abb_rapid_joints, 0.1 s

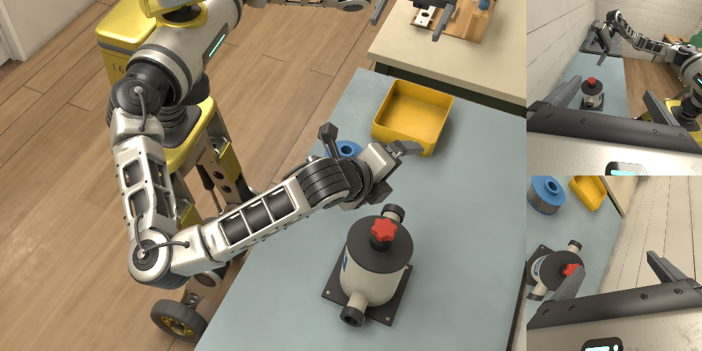R joints 69 54 -43 99 -77 67 77, 524 -169 376, 41 74 -54, 41 39 83, 110. L joints 72 34 -28 83 -59 90 -44, 463 103 475, -10 -94 -33, -99 13 -7, 110. Torso joints 448. Base. Camera 539 -800 1114, -23 57 -78, 93 38 0
T_ROB_R: MoveAbsJ [68.6,54.5,-43.3,98.8,-77.1,67.0,77.0], vmax, fine, tool0;
T_ROB_R: g_MoveTo 110.0;
T_ROB_L: MoveAbsJ [72.4,33.5,-27.7,83.3,-58.7,90.3,-43.5], vmax, fine, tool0;
T_ROB_L: g_MoveTo 110.0;
Set_torso [447.7];
Set_base [0.0,0.0,0.0];

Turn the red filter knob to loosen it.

T_ROB_R: MoveAbsJ [73.6,50.4,-47.2,94.8,-79.7,72.5,85.9], vmax, fine, tool0;
Set_base [-0.2,0.0,0.0];
